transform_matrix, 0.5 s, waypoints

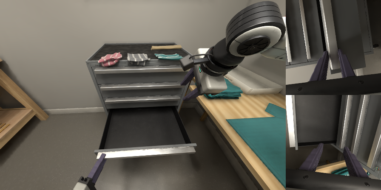R 467 -201 929, 50 -2 -87, 87 -4 50, 59. L 356 213 537, 94 -26 -19, -20 0 -98, 28. Base. Head -3 40. Camera 156 -4 1175, 76 -4 -64, -5 -100 0
right matrix: 0.045 0.866 0.498 0.467 0.999 -0.040 -0.020 -0.201 0.003 0.499 -0.867 0.929; gripper: 0.059
left matrix: -0.259 -0.202 0.944 0.356 -0.964 -0.001 -0.265 0.213 0.055 -0.979 -0.195 0.537; gripper: 0.028
base: 0.000 0.000 0.000
head: -0.052 0.697

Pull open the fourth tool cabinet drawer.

right matrix: 0.045 0.865 0.499 0.466 0.999 -0.041 -0.019 -0.201 0.004 0.500 -0.866 0.930
left matrix: -0.259 -0.211 0.943 0.355 -0.964 -0.001 -0.265 0.211 0.057 -0.978 -0.203 0.544; gripper: 0.050
